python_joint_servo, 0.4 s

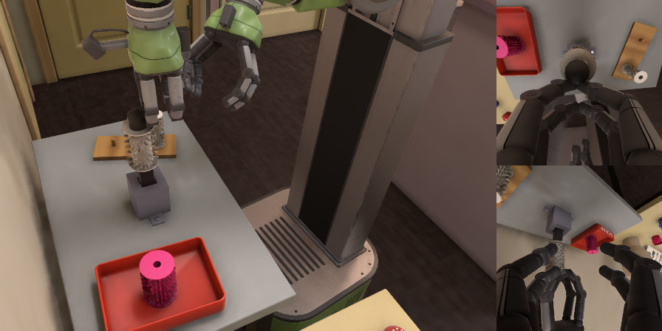R joints -49 -32 27 120 14 -89 -47, 369 61 197, 58 35 -74, -51 86 1, 56, tips 18 -36 146, 18 36 146, -18 36 146, -18 -36 147. L joints -18 -19 87 37 130 134 -136, 467 73 199, -2 0 -100, -25 -97 0, 0, tips 18 3 141, 18 -7 143, -18 -5 142, -18 5 142. Torso joints 792. Base. Camera 683 575 591, -46 -58 -67, -82 56 7
right.servo_j([-0.848, -0.553, 0.474, 2.093, 0.251, -1.559, -0.812])
right.gripper.move(0.056)
right.move_thumb(0.018, -0.036, 0.146)
right.move_index(0.018, 0.036, 0.146)
right.move_middle(-0.018, 0.036, 0.146)
right.move_ring(-0.018, -0.036, 0.147)
left.servo_j([-0.313, -0.339, 1.511, 0.651, 2.275, 2.344, -2.380])
left.gripper.move(0.000)
left.move_thumb(0.018, 0.003, 0.141)
left.move_index(0.018, -0.007, 0.143)
left.move_middle(-0.018, -0.005, 0.142)
left.move_ring(-0.018, 0.005, 0.142)
torso.move(0.792)
base.move(0.000, 0.000, 0.000)

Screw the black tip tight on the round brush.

right.servo_j([-0.835, -0.549, 0.474, 2.089, 0.261, -1.557, -0.823])
right.move_ring(-0.018, -0.037, 0.147)
left.servo_j([-0.309, -0.322, 1.501, 0.639, 2.279, 2.341, -2.382])
left.move_thumb(0.019, 0.007, 0.144)
left.move_index(0.018, -0.004, 0.143)
left.move_middle(-0.018, -0.004, 0.143)
left.move_ring(-0.018, 0.004, 0.143)
base.move(0.000, 0.000, -0.001)
